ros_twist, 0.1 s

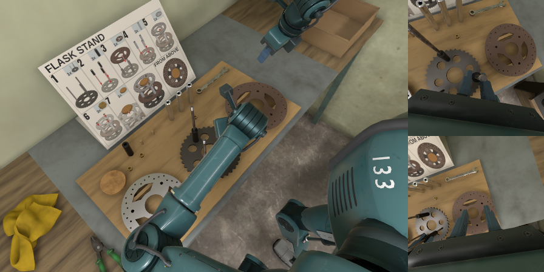R 460 -270 212, 37 -4 -93, -10 -99 0, 36. L 412 -54 121, 40 -31 -87, -61 -80 0, 19. Base. Camera 185 280 724, 38 -37 -85, -74 -67 -3

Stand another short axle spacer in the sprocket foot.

right_twist: {linear: {x: 0.000, y: 0.000, z: 0.000}, angular: {x: 0.00, y: 0.00, z: 0.00}}
right_gripper: {position: 0.036}
left_twist: {linear: {x: 0.000, y: -0.003, z: -0.130}, angular: {x: 0.00, y: 0.00, z: 0.00}}
left_gripper: {position: 0.000}
cmd_vel: {linear: {x: 0.000, y: 0.000}, angular: {z: 0.00}}
